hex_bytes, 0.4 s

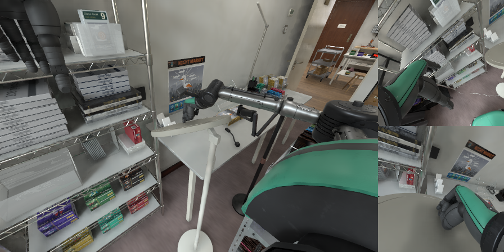R -1 377 587, -24 97 0, -27 -6 96, 0, tips 21 44 80, 17 49 125, 6 44 74, -10 40 66, -22 39 60. L -204 84 255, 0 100 0, 66 0 -76, 96, tips 15 12 123, 21 -106 124, 4 -106 125, -13 -107 122, -28 -104 102. Camera 1375, 3 57 82, 100 -5 0

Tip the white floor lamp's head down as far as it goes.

83584277F7FF807810FFF8008008007FF7EE800800800800800800800800800800801800800800800800000800800800800800800800800800800800800800800800
